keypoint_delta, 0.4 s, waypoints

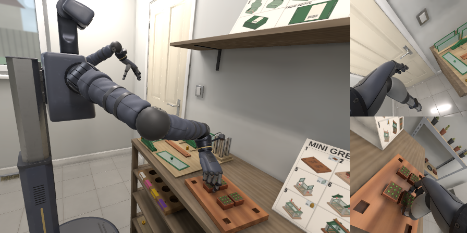R 180 443 613, -3 100 0, 40 1 -92, 24, tips 15 19 124, 16 72 125, 7 45 63, -10 42 56, -22 42 51. L -297 96 1269, 0 100 0, -79 0 -61, 96, tips 15 12 123, 21 -106 124, 4 -106 125, -13 -107 122, -28 -104 102. Base. Camera 484, 2 26 96, 100 -8 0

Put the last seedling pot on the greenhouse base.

R500502500497500506502500495t500495500i500505500m500500500r500500500l501499501 L501500500 B500500500
